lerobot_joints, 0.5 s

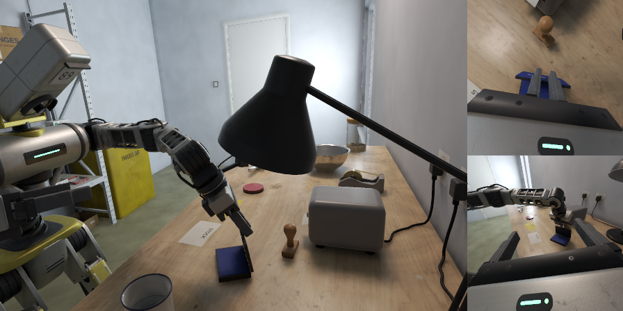R joints 26 26 19 118 -82 84 -39, 430 -197 265, 42 90 -7, 90 -40 17, 110. L joints 92 -5 -95 39 -113 80 75, 654 34 92, 44 23 -87, 46 -89 0, 16. Torso joints 398. Camera 851 -515 428, -35 90 -26, 94 34 -8
{"right_j1.pos": 25.6, "right_j2.pos": 26.3, "right_j3.pos": 19.2, "right_j4.pos": 118.3, "right_j5.pos": -81.5, "right_j6.pos": 83.7, "right_j7.pos": -38.7, "right_grip.pos": 100, "left_j1.pos": 92.1, "left_j2.pos": -5.4, "left_j3.pos": -95.2, "left_j4.pos": 39.3, "left_j5.pos": -113.2, "left_j6.pos": 79.8, "left_j7.pos": 75.0, "left_grip.pos": 14, "t1.pos": 397.7}

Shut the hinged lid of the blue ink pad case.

{"right_j1.pos": 25.6, "right_j2.pos": 26.3, "right_j3.pos": 19.2, "right_j4.pos": 118.3, "right_j5.pos": -81.5, "right_j6.pos": 83.7, "right_j7.pos": -38.7, "right_grip.pos": 100, "left_j1.pos": 90.5, "left_j2.pos": -2.2, "left_j3.pos": -97.0, "left_j4.pos": 53.9, "left_j5.pos": -115.4, "left_j6.pos": 82.3, "left_j7.pos": 86.8, "left_grip.pos": 14, "t1.pos": 397.7}
